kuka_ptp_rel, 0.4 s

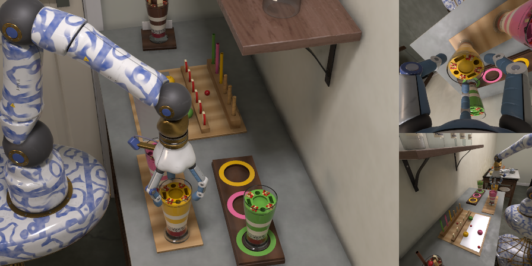R joints 25 3 -5 116 0 61 -60, 367 -177 1000, 0 0 -100, 87 50 0, 79, tips 0 -48 146, 41 24 146, -41 24 146. Torso joints 482. Base. Camera 205 -1151 2053, 16 73 -67, 98 -21 0

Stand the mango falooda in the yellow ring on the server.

PTP_REL {A1 0.02, A2 1.26, A3 -0.08, A4 2.12, A5 0.14, A6 -3.38, A7 -0.18}
GRIP(79.6)
SET_thumb({thumb_x 0.0, thumb_y 1.2, thumb_z 1.1})
SET_index({index_x -1.2, index_y -0.7, index_z 0.1})
SET_middle({middle_x 1.1, middle_y -1.4, middle_z 0.1})
